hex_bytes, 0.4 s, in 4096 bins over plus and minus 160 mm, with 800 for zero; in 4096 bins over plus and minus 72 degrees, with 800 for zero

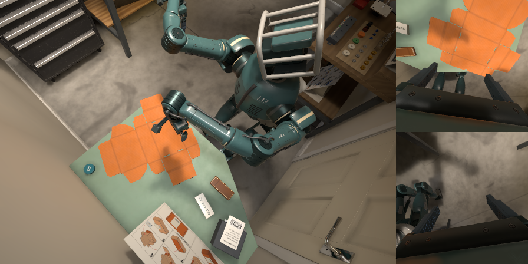R -48 780 907, 0 100 0, -53 0 85, 110. L -30 732 284, 0 100 0, -53 0 85, 110. Base. Camera 981, 8 94 34, 100 -8 0

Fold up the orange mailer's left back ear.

800800800800800800000800800800800800800000A245F276F
